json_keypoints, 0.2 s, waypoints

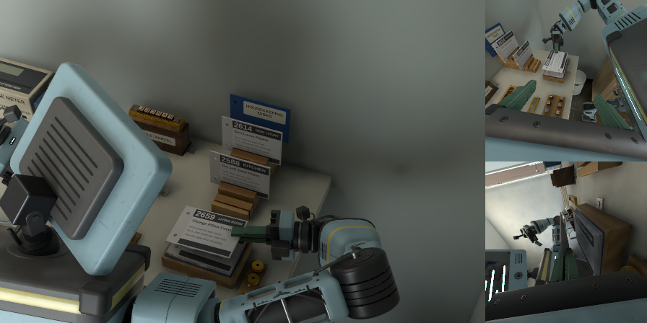R 419 -288 92, -7 99 -9, 1 -9 -100, 2. L 365 61 255, -2 -84 -54, -98 11 -14, 110. Base. Camera -530 -492 1295, 69 14 -71, 20 -98 0
{"right": {"points": [427.2, -406.7, 103.1, 418.5, -286.5, 102.7, 418.8, -288.6, 81.0]}, "left": {"points": [367.1, 162.0, 320.5, 301.3, 68.6, 245.8, 429.2, 54.2, 264.4]}, "base": [0.0, 0.0, 0.000]}

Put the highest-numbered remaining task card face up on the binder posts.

{"right": {"points": [424.8, -406.9, 99.2, 416.1, -286.8, 99.0, 415.7, -288.6, 78.6]}, "left": {"points": [367.0, 161.8, 320.5, 301.2, 68.4, 245.8, 429.1, 54.0, 264.4]}}
